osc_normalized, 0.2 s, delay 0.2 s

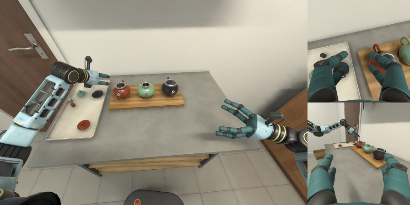R 406 -235 165, 39 92 -8, 92 -38 8, 112, tips 19 -66 131, 19 66 131, -19 66 131, -19 -66 131. L 625 339 137, 73 -10 -67, -13 -99 0, 48, tips 19 32 131, 19 -33 131, -19 -32 131, -19 32 131. Base. Camera 131 7 529, 67 6 -74, 9 -100 0

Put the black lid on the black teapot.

[0.000, 0.000, 0.000, 0.000, 0.000, 0.000, -1.00, 0.000, 0.000, 0.000, 0.000, 0.000, 0.000, 0.000, 0.000, 0.000, 0.000, 0.000, 0.000, 0.034, 0.100, -0.129, -0.006, -0.003, 0.029, 0.62, 0.000, -0.019, -0.012, 0.000, 0.038, -0.018, 0.000, 0.032, -0.018, 0.000, -0.032, -0.018, 0.000, 0.000, 0.000]
